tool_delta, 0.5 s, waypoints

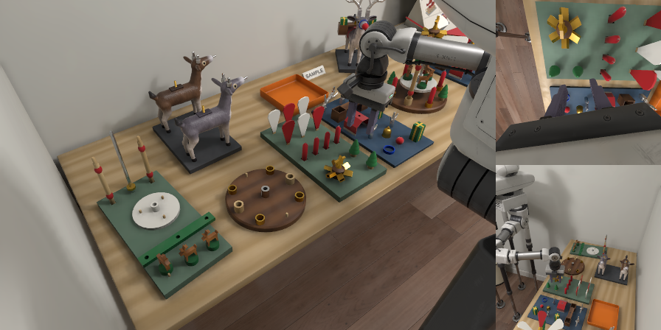R 264 561 751, 0 100 0, -76 0 65, 42. Base. Camera 679, -3 67 74, 100 4 0

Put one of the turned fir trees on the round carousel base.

R503499584500499501500 B500500500
